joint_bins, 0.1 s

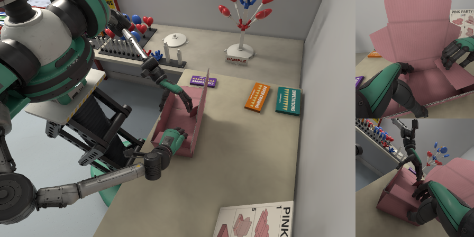R joints 69 43 -96 89 -43 38 94, 429 -19 70, -1 35 -94, -4 94 35, 41, tips 15 18 125, 21 74 125, 4 74 126, -13 74 122, -27 76 109. L joints -21 49 -18 130 9 -35 74, 371 137 69, 19 -55 -81, -98 -19 -10, 96, tips 15 16 120, 21 -110 122, 4 -111 123, -12 -111 119, -28 -109 99. Torso joints 309. Base. Camera 670 -374 773, -30 53 -79, 92 37 -11

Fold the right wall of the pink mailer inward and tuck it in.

128 128 128 128 128 128 128 103 128 128 128 128 128 128 128 128 128 128 128 128 128 128 128 128 128 128 128 128 128 128 255 128 128 128 128 128 128 128 128 128 128 128 128 128 128 128 128 128 128 128
